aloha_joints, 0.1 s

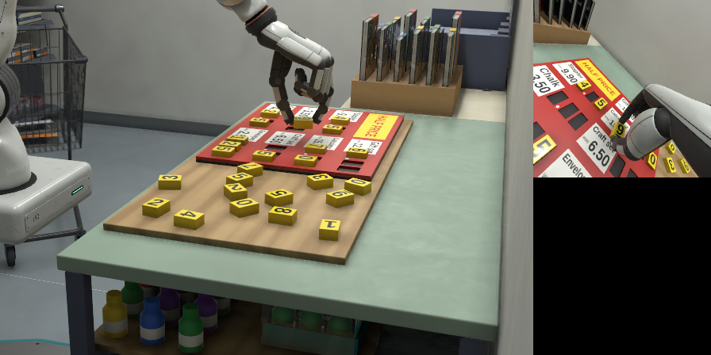R joints -20 7 108 -15 31 3, 635 218 939, 3 1 -100, 97 25 3, 18, tips 22 39 177, 21 94 178, 10 63 92, -15 59 82, -31 59 74. Torso joints 396. Base. Camera 949 -1244 1319, -24 91 -33, 96 26 2
[-0.349, 0.121, 1.881, -0.269, 0.542, 0.050, 0.13, 0.022, 0.039, 0.177, 0.021, 0.094, 0.178, 0.010, 0.063, 0.092, -0.015, 0.059, 0.082, -0.031, 0.059, 0.074, 0.396, 0.000, 0.000, 0.000]

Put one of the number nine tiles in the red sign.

[-0.454, 0.221, 1.768, -0.511, 0.596, 0.379, 0.02, 0.022, 0.044, 0.176, 0.023, 0.089, 0.176, 0.009, 0.063, 0.092, -0.015, 0.060, 0.082, -0.030, 0.058, 0.075, 0.396, 0.000, 0.000, 0.000]
